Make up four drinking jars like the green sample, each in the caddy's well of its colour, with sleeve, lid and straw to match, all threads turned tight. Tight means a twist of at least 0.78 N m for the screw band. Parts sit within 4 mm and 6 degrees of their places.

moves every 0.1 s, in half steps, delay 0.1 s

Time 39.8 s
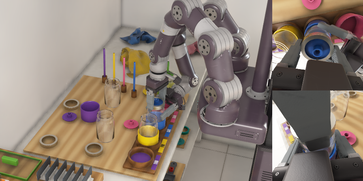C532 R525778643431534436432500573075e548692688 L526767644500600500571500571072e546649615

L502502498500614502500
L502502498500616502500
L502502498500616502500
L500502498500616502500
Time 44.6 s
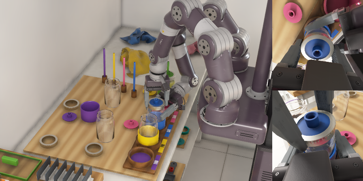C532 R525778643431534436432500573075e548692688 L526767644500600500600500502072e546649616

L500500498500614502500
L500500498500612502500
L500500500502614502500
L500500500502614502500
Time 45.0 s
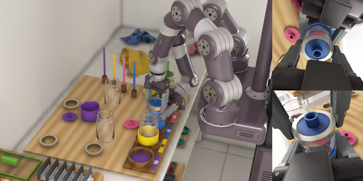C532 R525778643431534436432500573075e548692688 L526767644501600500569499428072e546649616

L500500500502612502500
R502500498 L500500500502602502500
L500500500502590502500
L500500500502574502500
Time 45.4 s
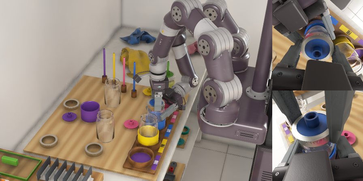C532 R525778643429534438434500575075e548692688 L526768644501600499503499400073e546650616

L500500498502558502500
L502500498502534500500
L502500498502516500500
hold
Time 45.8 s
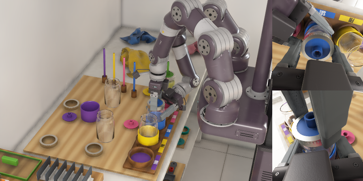C532 R525778643429534439435500576075e548692687 L526768644500600500473500404072e546650616

hold
R502500496500492500515 L502500498500510500514
hold
hold
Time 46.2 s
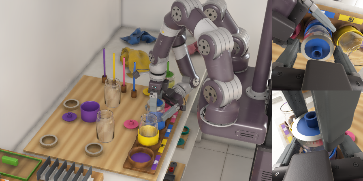C532 R525778643429534438434500575090e548692687 L526768644500600500470500405086e546650616

hold
R510496504 L502490498
R520490514500498500500 L502474498
R535482531 L502456500
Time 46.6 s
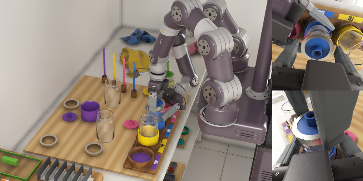C532 R526778644431534437432500574090e548692689 L526767644500600500469500405086e546649615

R549476543 L498438500500498502500
R543460541 L478446505502496506500
R521440525 L446474517504494510500
R487424524502502496500 L421504522504492514508
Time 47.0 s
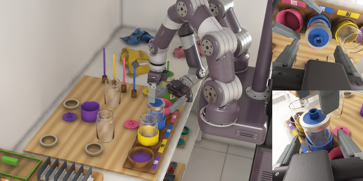C532 R534771652431534436432500574090e558687702 L522756646497600501470500405086e549643610

R453416543506508488500 L411520524504490514500
R426428568510518482460 L413526524504492516500
R410452588515528478460 L415530524504492516500
R400472600517536478460 L417530524504492516500
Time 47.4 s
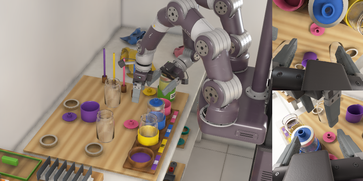C532 R523756663429544445439502579075e562664698 L505761651487599503476500403094e542649614

R394482602514544484480 L417530524504492516500
R404488588526540489500 L417530524504492516500
R428492564550524487500 L417532524506492516500
R453490543572508486500 L417530524504494516500
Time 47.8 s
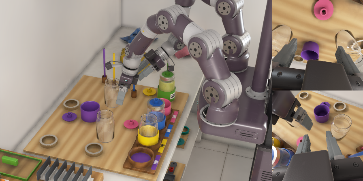C532 R503754683424560473462494592039e562653691 L487767656477597504481499402094e534659619

R471486535582498482500 L417530522504494516500
R487488530576490480500 L424526520504494514500
R501490528565482476500 L436524518504494512500
R511494528557478473500 L444520519502496512500
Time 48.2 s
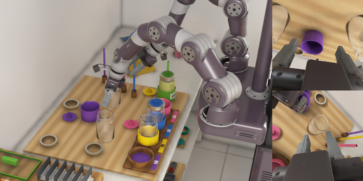C532 R498752690434575506455453576039e565647678 L471773661469595504486500401094e527670622

R517494526547470469500 L450518515502496512500
R525496523537460465500 L454516513502496510500
R530496521529452461500 L458516511502496508500
R529496525527448459500e502494510 L462514511502498508500e492524504
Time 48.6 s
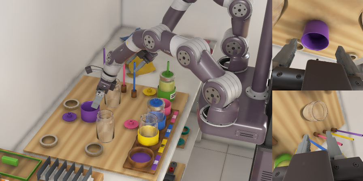C532 R502751696449584516428448546039e569645674 L461777664462593504489499401094e523680624

R527494531523440455500e488492518 L470510509502498508500e488532504
R523494533519436454500e486492514 L476508505e492530502
R513494534521428454500 L484506504502498504500
R499490544527418459500 L492502502
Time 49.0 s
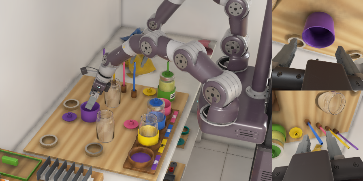C532 R506750702471595512404471500039e568644677 L454780666459591504490500400094e520686625

R489488544529422465500 L498498500
R485490538529438475500
R489494524522460485500
R496496510512482494500
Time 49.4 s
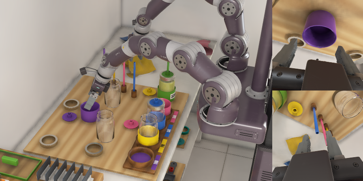C532 R504749710486597519414497450039e561646680 L453780667458591504490500400094e520687625

hold
hold
hold
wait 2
L502498496
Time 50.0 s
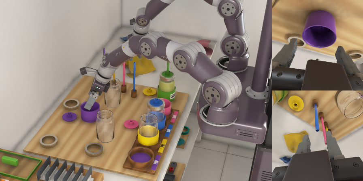C532 R504749711486597522416500446039e560647680 L453780667458591504490500400094e520687625

hold
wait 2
R502506496 L500506498
R502516494 L502516496
R500534496 L502530496
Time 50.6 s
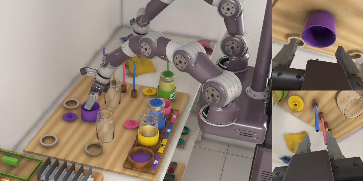C532 R504749711486597522416500446039e560647680 L454781667458591504490500400094e520688625

R500548498 L502540498
R500552498 L500538498500502500500
R502546498 L502530498
R502532498 L502520498
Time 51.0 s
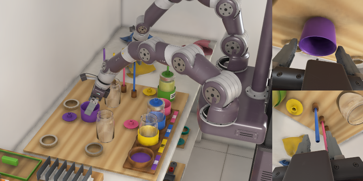C532 R504758711486597522416500446039e556652681 L453788666458591504490500400094e519694626

R502520498500500500469 L502510500500500500486
L502504498
hold
L502500498500500500492
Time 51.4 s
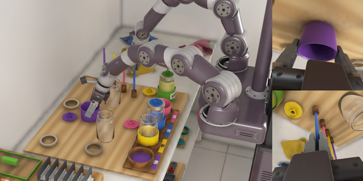C532 R504764711487597522416500446009e554655682 L454791666458591504490500401085e519697626

R502498498500500502497
hold
R502494498 L502494498
R500480498 L502468498502496500500
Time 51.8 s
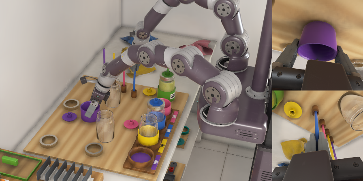C532 R504764711486597521416500446009e554655682 L454791666458591504490500401084e519697626

R502462498 L502434496506488498500
R502440498 L508398492522458493500
R504426496502500500500 L514380486538426487500
R506416490 L521384476546408481500
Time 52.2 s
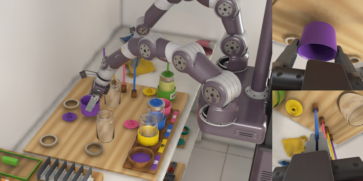C532 R504757711486597521416500446009e557651681 L454780666459591505503507400084e520686625

R508412480 L527402467547402477500
R513418462500498500500 L533420461545398477500
R519428444500496500500 L537436455543398475500
R524440433498494498500 L541448449541398475500
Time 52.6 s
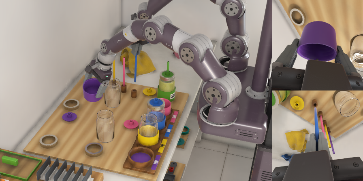C532 R505739707485596522416500445009e566641676 L459759660466594510567531432084e523667617

R526446427498492498500 L543460445539398475500
R528454421500488498500 L545470441537398473500
R530458419500486500500 L547478439535396471500
R530462417498486500500e541470473 L552486435533396471500e511478474
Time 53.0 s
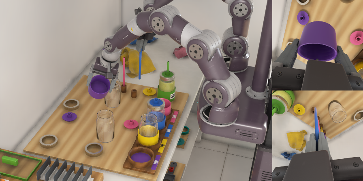C532 R510728692485597521420500441009e576634669 L467751650473595515596526504084e528654608

R530464417498484498500 L552492433531396471500
R530466417500482498500 L554496431531396471500
R530468415500482500500 L554502431531396471500
R530466415498480500500 L556508429529396469500
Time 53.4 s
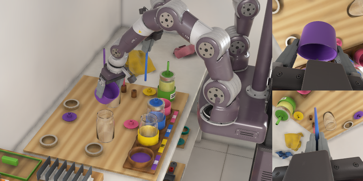C532 R516720676482596520427500432009e585629663 L478749636479596520569499573084e534646598

R530468415498478500500 L556510429527396469500
R530474413498478498500 L554512429525396469500
R530482413498478498500 L552512431525396467500
R528504423498478500500 L552514431525396467500
